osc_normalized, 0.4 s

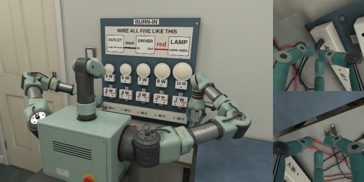R 509 -349 134, 12 -1 -99, -60 80 -8, 24, tips 0 -20 147, 17 10 147, -17 10 147. L 599 276 109, 78 -1 -62, 62 2 78, 11, tips 0 9 141, 14 -7 145, -14 -6 145. Base. Camera -505 -367 583, 91 32 -28, 34 -94 2

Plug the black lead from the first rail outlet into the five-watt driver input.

[0.000, 0.000, 0.000, 0.000, 0.000, 0.000, 0.67, 0.000, 0.000, 0.000, 0.000, 0.000, 0.000, 0.000, 0.000, 0.000, -0.347, 0.017, 0.095, -0.093, 0.196, 0.655, 0.69, 0.000, 0.036, 0.014, 0.007, -0.004, 0.000, -0.008, -0.013, 0.004, -0.002, 0.000, 0.001]
